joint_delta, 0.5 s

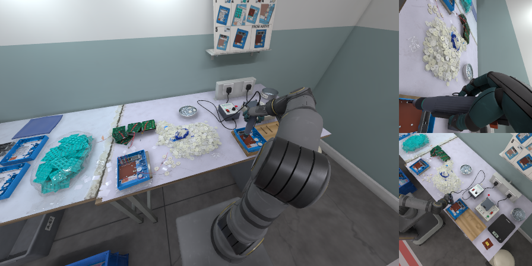R joints 74 1 22 101 47 69 -124, 400 -235 181, 36 -26 -90, 64 77 3, 31, tips 13 14 105, 20 58 105, 5 58 105. Torso joints 339. Base. Head -17 45. Camera 17 134 573, 68 -21 -71, -29 -96 0

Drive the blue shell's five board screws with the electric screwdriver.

R499500501500500499501485t500516497i498492498m500493497
